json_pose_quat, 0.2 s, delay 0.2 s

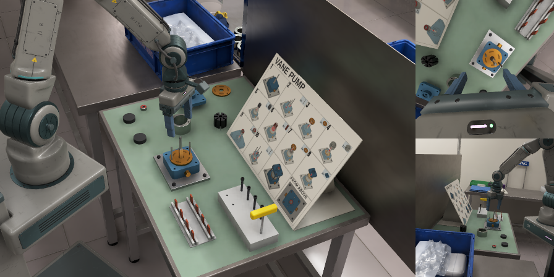R 389 -197 145, 0 -7 -100, -98 -19 1, 84. Base. Camera -439 -954 1047, 60 47 -65, 63 -78 1
{"arm": {"position": [0.389, -0.197, 0.145], "rotation": [0.027, 0.771, -0.636, 0.024], "gripper": 0.084}, "base": [0.000, 0.000, 0.000]}

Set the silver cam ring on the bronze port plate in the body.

{"arm": {"position": [0.444, -0.148, 0.148], "rotation": [0.020, 0.929, -0.370, 0.007]}}
